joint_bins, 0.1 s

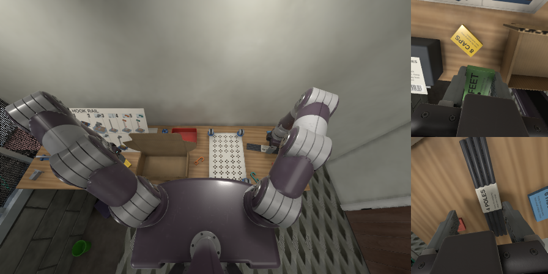R joints 30 57 20 86 1 18 -104, 415 -388 90, -1 1 -100, 96 -28 -1, 77. L joints 50 41 24 99 0 16 -55, 302 471 149, 0 0 -100, -9 -100 0, 44. Torso joints 847. Base. Head 0 60. Camera 10 0 906, 50 0 -87, 0 -100 0

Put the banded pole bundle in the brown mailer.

128 132 127 124 129 129 123 209 128 128 128 128 128 128 128 92 128 128 128 128 128 128
